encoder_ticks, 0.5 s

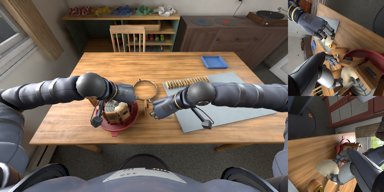R joints 79 52 -88 140 70 -57 -39, 366 -75 129, 54 3 -84, -43 87 -24, 34, tips 13 18 124, 23 68 125, 6 67 125, -10 43 56, -22 42 51. L joints 69 47 -71 140 57 -80 -8, 406 99 158, 47 26 -84, -10 97 24, 45, tips 15 -17 124, 24 -77 125, 6 -77 125, -10 -40 66, -21 -39 59. Torso joints 616. Base. Camera 124 1 569, 60 1 -80, 2 -100 0
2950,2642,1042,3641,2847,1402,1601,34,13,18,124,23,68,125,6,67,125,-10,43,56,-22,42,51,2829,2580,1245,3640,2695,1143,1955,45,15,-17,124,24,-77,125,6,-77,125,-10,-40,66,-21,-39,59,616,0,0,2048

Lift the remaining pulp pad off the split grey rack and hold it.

2842,2634,956,3577,2715,1490,1535,20,14,32,122,22,60,123,6,60,123,-10,42,56,-21,42,51,2811,2580,1229,3639,2666,1150,1954,45,15,-16,124,24,-77,125,6,-77,125,-10,-40,65,-21,-39,59,616,0,0,2048
